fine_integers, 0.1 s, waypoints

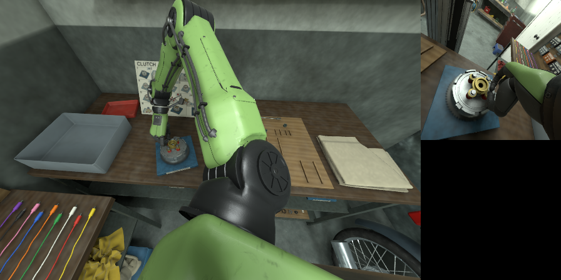R 424 -346 96, 0 -1 -100, -23 97 -1, 0, tips 18 35 106, 20 56 108, 7 43 66, -10 41 58. Base. Head -66 52. Camera 81 -68 611, 25 -56 -79, -91 -41 0
42425,-34622,9585,-3585,31207,-166,0,1767,3516,10604,1987,5596,10825,676,4325,6600,-1009,4140,5808,0,0,0,-11527,9089

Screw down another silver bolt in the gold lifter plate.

42521,-34732,9563,-284,31366,-37,0,1872,4202,10234,2055,4813,10378,677,4427,6293,-1005,4149,5678,-4,1,-2,-11461,9089
